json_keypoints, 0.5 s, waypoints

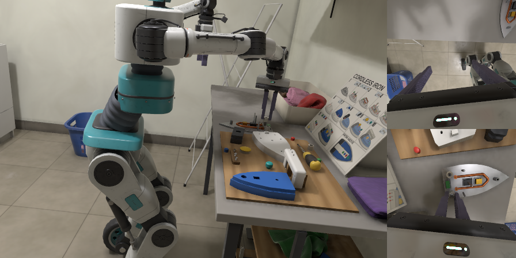R 545 54 48, 1 0 -100, -91 43 0, 18. L 300 356 211, 0 0 -100, 0 -100 0, 128. Base. Camera 24 -1151 451, 16 92 -36, 99 -14 10
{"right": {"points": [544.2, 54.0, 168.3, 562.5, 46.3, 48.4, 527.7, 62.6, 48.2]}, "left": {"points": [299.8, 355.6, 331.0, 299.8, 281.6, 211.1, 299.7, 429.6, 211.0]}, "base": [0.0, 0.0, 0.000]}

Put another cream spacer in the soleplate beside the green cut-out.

{"right": {"points": [544.2, 54.2, 165.1, 554.3, 50.0, 45.1, 535.8, 58.6, 45.0]}, "left": {"points": [299.8, 355.5, 331.3, 299.8, 281.5, 211.3, 299.7, 429.5, 211.3]}, "base": [0.0, 0.0, 0.001]}
